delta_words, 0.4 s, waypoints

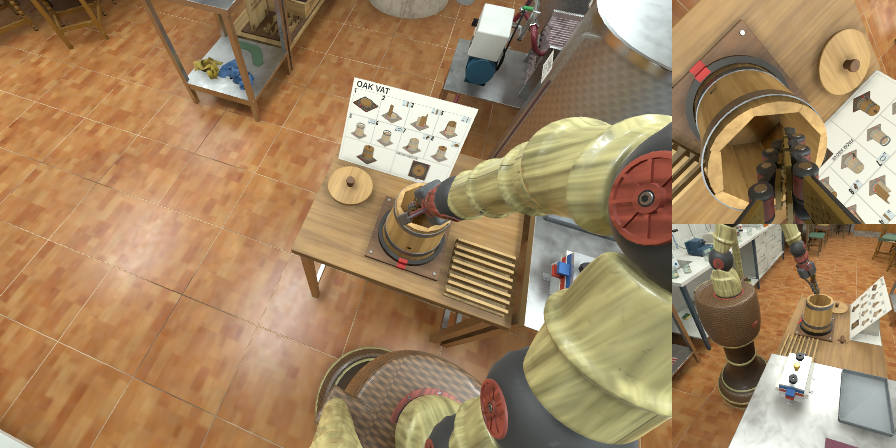R 222 734 412, 0 90 44, -48 -39 78, 0. Base. Camera 1770, 0 90 44, 100 0 0

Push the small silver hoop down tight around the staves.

R right 13 up 1 away 7 tipnear 2 tipleft 2 B501500500
